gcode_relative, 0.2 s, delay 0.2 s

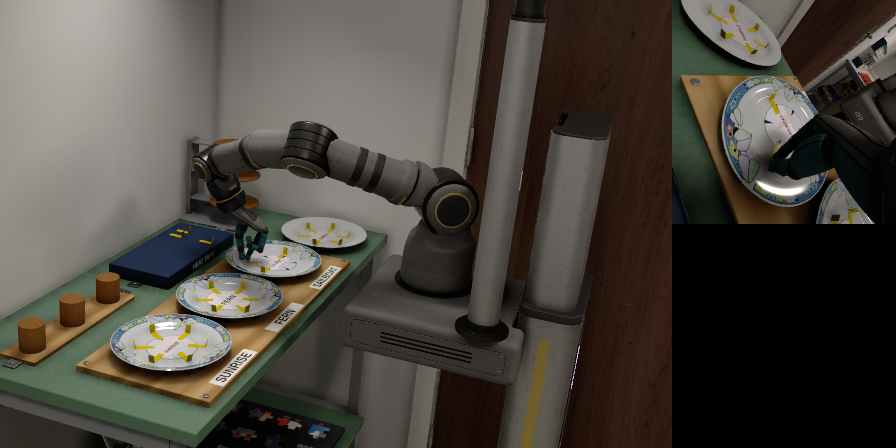R 483 -81 25, 13 6 -99, -92 -37 -14, 0, tips 12 31 105, 14 42 105, 5 37 59. Base. Camera -234 1490 731, 30 -89 -34, -94 -34 8

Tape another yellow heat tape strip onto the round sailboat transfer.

G91 G1 X1.1 Y-0.2 Z12.3 A0.0 B0.0 C0.5 S8.0
M100 (thumb) 0.9 -3.5 -1.0
M100 (index) -0.3 7.8 -0.5
M100 (middle) 0.0 0.0 2.1
